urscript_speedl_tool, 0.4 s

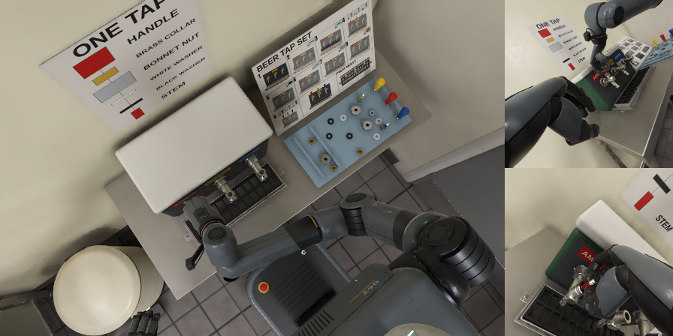R -149 1127 88, -2 100 4, -57 -5 82, 0, tips 17 34 108, 24 52 109, 6 45 64, -14 43 57. L -260 1131 -200, 6 84 53, -6 54 -84, 22, tips 17 -27 123, 25 -66 124, 6 -66 125, -14 -66 121. Base. Camera 2107, 0 98 19, 100 0 0

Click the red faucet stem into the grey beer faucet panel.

speedl(in_tool([-0.003, -0.001, 0.003, 0.00, 0.00, 0.00]), a=5) # right
rq_move(255) # right
set_thumb([-0.010, -0.048, 0.024]) # right
set_index([0.002, 0.038, 0.028]) # right
set_middle([0.000, 0.000, 0.000]) # right
set_ring([0.000, 0.000, 0.000]) # right
speedl(in_tool([0.000, 0.000, 0.000, 0.00, 0.00, 0.00]), a=5) # left
rq_move(196) # left
set_thumb([0.000, 0.000, 0.000]) # left
set_index([0.000, 0.000, 0.000]) # left
set_middle([0.000, 0.000, 0.000]) # left
set_ring([0.000, 0.000, 0.000]) # left
set_base([0.000, 0.000, 0.000])
